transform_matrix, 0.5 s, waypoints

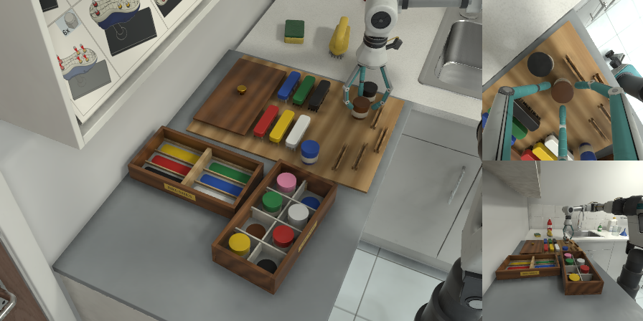R 309 -515 60, 0 0 -100, -25 97 0, 59, tips 0 -36 200, 31 18 199, -31 18 199. Base. Camera 301 682 1087, 20 -64 -74, -96 -29 0
matrix: -0.968 -0.252 -0.002 0.309 -0.252 0.968 -0.004 -0.515 0.003 -0.003 -1.000 0.060; gripper: 0.059; thumb: 0.000 -0.036 0.200; index: 0.031 0.018 0.199; middle: -0.031 0.018 0.199
base: 0.000 0.000 0.000

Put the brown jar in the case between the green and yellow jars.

matrix: -0.968 -0.251 -0.002 0.309 -0.251 0.968 0.002 -0.515 0.001 0.002 -1.000 0.057; gripper: 0.050; thumb: 0.000 -0.030 0.200; index: 0.027 0.016 0.199; middle: -0.027 0.016 0.199
